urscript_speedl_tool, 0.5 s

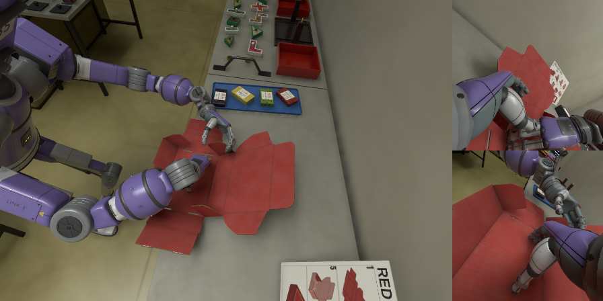R -65 729 368, 0 100 -3, 32 3 95, 96, tips 15 -12 123, 21 106 124, 4 105 126, -12 107 121. L 4 640 445, -18 12 -98, -98 -8 17, 67, tips 15 -6 125, 21 -88 125, 4 -88 125, -13 -88 122. Base. Camera 1528, 5 83 55, 100 -6 0

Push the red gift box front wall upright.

speedl(in_tool([0.001, -0.006, -0.037, -0.01, 0.00, 0.02]), a=5) # right
rq_move(0) # right
set_thumb([0.000, 0.000, 0.000]) # right
set_index([0.000, 0.000, 0.000]) # right
set_middle([0.000, 0.002, 0.000]) # right
set_ring([0.000, 0.000, 0.000]) # right
speedl(in_tool([-0.001, 0.102, 0.000, 0.00, 0.00, 0.00]), a=5) # left
rq_move(77) # left
set_thumb([0.000, 0.000, 0.000]) # left
set_index([0.000, 0.000, 0.000]) # left
set_middle([0.000, 0.000, 0.000]) # left
set_ring([0.000, 0.000, 0.000]) # left
set_base([0.000, 0.000, 0.000])
